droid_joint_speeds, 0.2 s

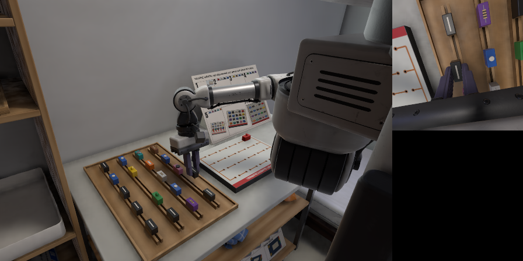R joints 68 93 -97 125 -82 88 -123, 589 -38 69, -19 0 -98, 1 100 0, 17. Torso joints 601. Base. Camera 96 345 522, 70 -56 -45, -61 -79 2

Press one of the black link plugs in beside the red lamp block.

[0.24, 0.13, 0.26, -0.12, 0.32, 0.11, 0.14, 1.00, -0.001, 0.000, 0.000, 0.00]
